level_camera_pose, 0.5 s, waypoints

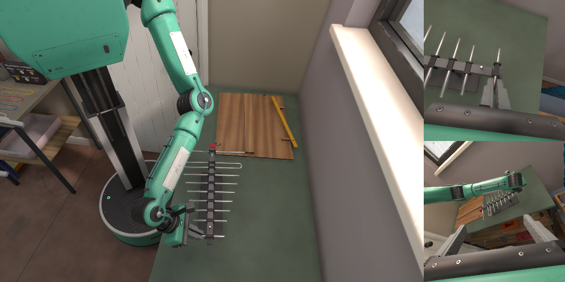R -475 437 354, 87 47 14, -8 41 -91, 110. L -37 768 267, 62 79 -2, -2 -1 -100, 6. Base. Camera 908, 0 76 65, 100 -1 0
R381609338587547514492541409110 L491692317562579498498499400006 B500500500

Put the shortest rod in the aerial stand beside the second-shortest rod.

R381609338587547514492540409110 L491692318562578498498500400000
